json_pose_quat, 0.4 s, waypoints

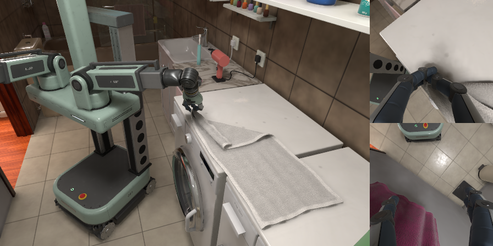R 664 85 927, 0 0 -100, 0 100 0, 126, tips 0 -75 146, 12 74 147, -12 74 147. L -158 612 895, -48 -15 -87, -10 99 -12, 0, tips 0 -4 142, 12 3 144, -12 -16 146. Camera 695 1103 1497, -69 -44 -57, -54 84 1
{"right": {"position": [0.664, 0.085, 0.927], "rotation": [0.000, 0.000, 1.000, -0.001], "gripper": 0.126, "thumb": [0.000, -0.075, 0.146], "index": [0.012, 0.074, 0.147], "middle": [-0.012, 0.074, 0.147]}, "left": {"position": [-0.158, 0.612, 0.895], "rotation": [0.249, 0.032, -0.966, 0.070], "gripper": 0.000, "thumb": [0.000, -0.004, 0.142], "index": [0.012, 0.003, 0.144], "middle": [-0.012, -0.016, 0.146]}}

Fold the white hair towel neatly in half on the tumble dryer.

{"right": {"position": [0.664, 0.084, 0.927]}, "left": {"position": [-0.160, 0.609, 0.881], "rotation": [0.240, 0.051, -0.966, 0.076], "thumb": [0.000, -0.020, 0.129], "index": [0.012, 0.016, 0.135], "middle": [-0.012, 0.005, 0.137]}}
